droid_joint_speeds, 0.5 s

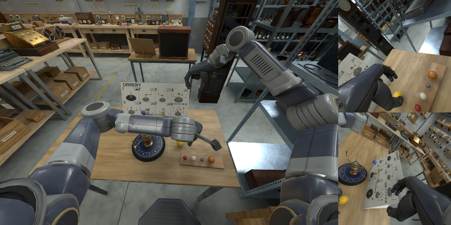R joints 31 95 -67 66 102 -80 -26, 583 -100 1172, 0 0 -100, 45 89 0, 38, tips 15 20 124, 24 73 125, 6 73 125, -10 40 66, -21 39 60. L joints 7 78 -88 106 44 -81 69, 400 -100 1003, 0 0 -100, -86 51 0, 48, tips 15 -15 124, 24 -78 125, 6 -78 125, -10 -40 66, -21 -39 60. Torso joints 621. Base. Camera 115 3 1482, 69 3 -73, 4 -100 0

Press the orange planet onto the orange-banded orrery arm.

[0.00, 0.00, 0.00, 0.00, 0.00, 0.00, 0.00, 0.61, 0.000, 0.000, 0.000, 0.000, 0.000, 0.000, 0.000, 0.000, 0.000, 0.000, 0.000, 0.000, 0.000, 0.000, 0.000, -0.68, -0.16, -0.11, -0.46, -0.26, -0.01, 0.33, 0.49, 0.000, 0.000, 0.000, 0.000, 0.000, 0.000, 0.000, 0.000, 0.000, 0.000, 0.000, 0.000, 0.000, 0.000, 0.000, 0.001, 0.000, 0.000, 0.000]
